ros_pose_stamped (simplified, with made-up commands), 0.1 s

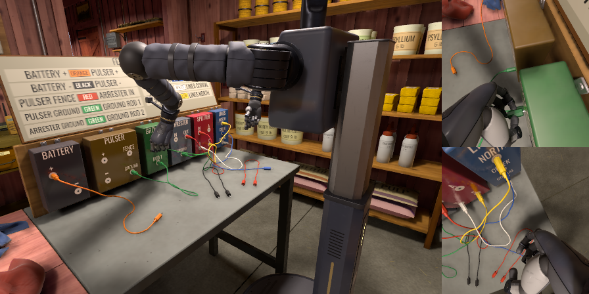R 405 -189 194, -27 83 -48, 29 -41 -87, 16, tips 17 25 106, 17 69 108, 7 43 74, -10 41 66, -22 39 59. L 590 179 139, 44 -38 -81, 16 -86 49, 1, tips 15 -35 106, 19 -57 108, 6 -45 63, -10 -43 56, -22 -42 51. Base. Camera -258 781 471, 61 -72 -31, -77 -64 -2
right_pose: {position: {x: 0.4054, y: -0.1892, z: 0.1944}, orientation: {x: -0.839, y: -0.198, z: 0.041, w: 0.506}}
right_gripper: {position: 0.0165}
right_thumb: {thumb_x: 0.0166, thumb_y: 0.0247, thumb_z: 0.1063}
right_index: {index_x: 0.0170, index_y: 0.0693, index_z: 0.1075}
right_middle: {middle_x: 0.0065, middle_y: 0.0430, middle_z: 0.0744}
right_ring: {ring_x: -0.0096, ring_y: 0.0406, ring_z: 0.0664}
right_little: {little_x: -0.0215, little_y: 0.0394, little_z: 0.0591}
left_pose: {position: {x: 0.5896, y: 0.1789, z: 0.1388}, orientation: {x: 0.942, y: 0.136, z: 0.201, w: 0.231}}
left_gripper: {position: 0.0008}
left_thumb: {thumb_x: 0.0147, thumb_y: -0.0350, thumb_z: 0.1057}
left_index: {index_x: 0.0189, index_y: -0.0569, index_z: 0.1077}
left_middle: {middle_x: 0.0065, middle_y: -0.0447, middle_z: 0.0626}
left_ring: {ring_x: -0.0101, ring_y: -0.0432, ring_z: 0.0556}
left_little: {little_x: -0.0219, little_y: -0.0418, little_z: 0.0507}
base: {forward: 0.0000, left: 0.0000, turn_left: 0.000}

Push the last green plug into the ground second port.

right_pose: {position: {x: 0.4074, y: -0.1893, z: 0.1933}, orientation: {x: -0.838, y: -0.197, z: 0.042, w: 0.506}}
right_gripper: {position: 0.0171}
right_thumb: {thumb_x: 0.0167, thumb_y: 0.0247, thumb_z: 0.1062}
right_index: {index_x: 0.0173, index_y: 0.0698, index_z: 0.1075}
right_middle: {middle_x: 0.0065, middle_y: 0.0433, middle_z: 0.0740}
right_ring: {ring_x: -0.0096, ring_y: 0.0405, ring_z: 0.0658}
right_little: {little_x: -0.0211, little_y: 0.0393, little_z: 0.0589}
left_pose: {position: {x: 0.6046, y: 0.1792, z: 0.1413}, orientation: {x: 0.937, y: 0.171, z: 0.212, w: 0.221}}
left_gripper: {position: 0.0000}
left_thumb: {thumb_x: 0.0202, thumb_y: -0.0542, thumb_z: 0.0938}
left_index: {index_x: 0.0225, index_y: -0.0369, index_z: 0.0944}
left_middle: {middle_x: 0.0065, middle_y: -0.0447, middle_z: 0.0630}
left_ring: {ring_x: -0.0103, ring_y: -0.0426, ring_z: 0.0557}
left_little: {little_x: -0.0215, little_y: -0.0418, little_z: 0.0507}
base: {forward: -0.0001, left: 0.0000, turn_left: 0.000}
